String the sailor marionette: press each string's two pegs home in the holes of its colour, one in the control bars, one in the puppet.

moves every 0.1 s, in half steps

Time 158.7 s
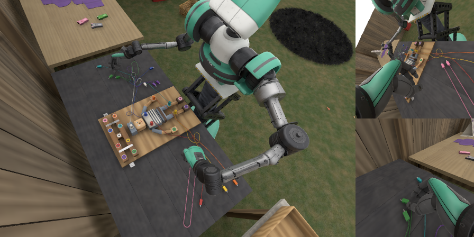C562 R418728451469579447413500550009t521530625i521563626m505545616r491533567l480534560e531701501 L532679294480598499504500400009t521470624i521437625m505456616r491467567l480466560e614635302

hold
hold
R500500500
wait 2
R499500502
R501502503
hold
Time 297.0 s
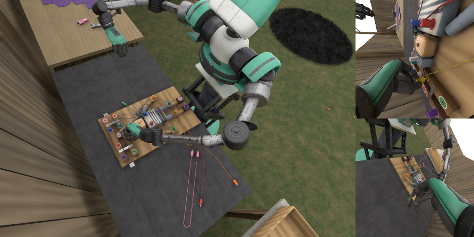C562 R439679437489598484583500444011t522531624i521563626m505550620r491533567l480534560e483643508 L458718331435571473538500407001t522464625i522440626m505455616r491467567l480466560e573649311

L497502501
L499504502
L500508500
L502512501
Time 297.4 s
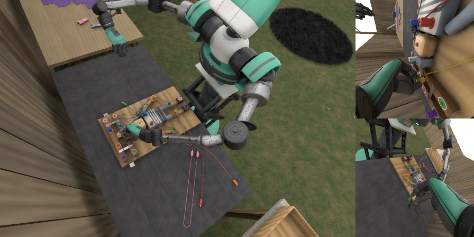C562 R439679437489598484583500444011t522531624i521563626m505550620r491533567l480534560e483643508 L457719331435571473538500407001t521464625i522440626m505455616r491467567l480466560e572650311

L504516501
L508518503
L506512502
hold
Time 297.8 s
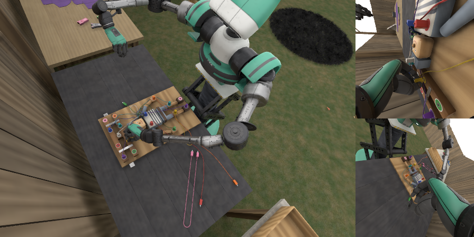C562 R440679437489598483583500444011t522531624i521563626m505550620r491533567l480534560e483643508 L458721332434571473538500407001t521464625i522440626m505456615r491467567l480466560e573651311

hold
Lt500500499i499505499
Lm500499502
Lt505508499i500499499
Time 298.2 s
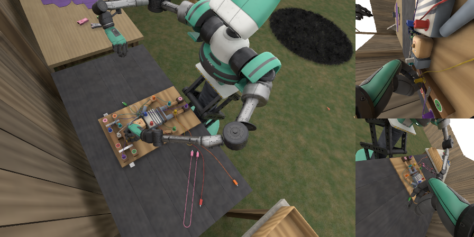C562 R440679437489598483583500444011t522531624i521563626m505550620r491533567l480534560e483643508 L458721332434571473538500407002t521467625i521441626m505457615r491467567l480466560e573651311

Lt506509499i500496500m500497503
Lt505510500i501496500m500495504
Lt499502500i501496500m500494504
Lt497498500i501499500m500493504
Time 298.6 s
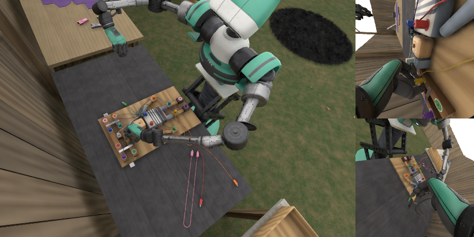C562 R440679437489598483583500444011t522531624i521563626m505550620r491533567l480534560e483643508 L458721332434571473538500407014t526475624i522437626m505456616r491467567l480466560e573651311

Lt497496500m499493504
Li500501501
Lt499498501m499497503
Lm500499502
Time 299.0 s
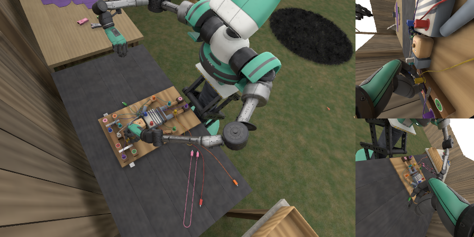C562 R440679437489598483583500444011t522531624i521563626m505550620r491533567l480534560e483643508 L458721332434570473538500407011t523472624i522437627m504453617r491467567l480466560e573651311

hold
hold
hold
L503510499
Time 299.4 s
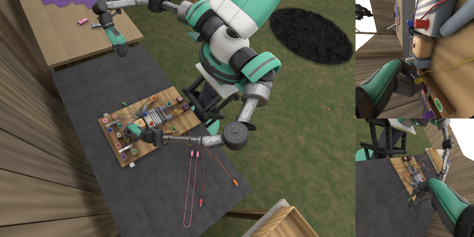C562 R440679437489598483583500444011t522531624i521563626m505550620r491533567l480534560e483643508 L458721332434570473538500407010t523471625i522437627m505455617r491467567l480466560e573651311

L504512498
L504514498
L503516499
L502518501
